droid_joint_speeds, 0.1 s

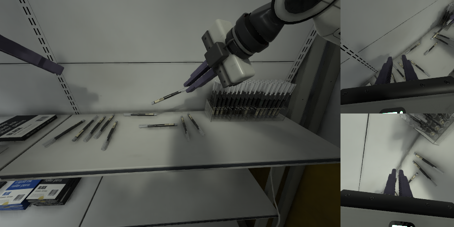R joints 108 25 -69 96 88 -74 122, 522 41 1253, 49 54 -68, -50 -46 -73, 9. L joints 100 82 -37 105 103 -103 12, 405 405 1314, 70 -23 -67, -31 -95 0, 30. Torso joints 374. Base. Head 13 31. Camera 158 20 1367, 84 20 -51, 23 -97 0

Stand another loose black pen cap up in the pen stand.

[0.56, 0.40, -0.22, 0.39, -0.21, -0.46, -0.48, 1.00, 0.00, 0.00, 0.00, 0.00, 0.00, 0.00, 0.00, 0.77, 0.001, 0.000, 0.000, 0.00, 0.00, 0.00]
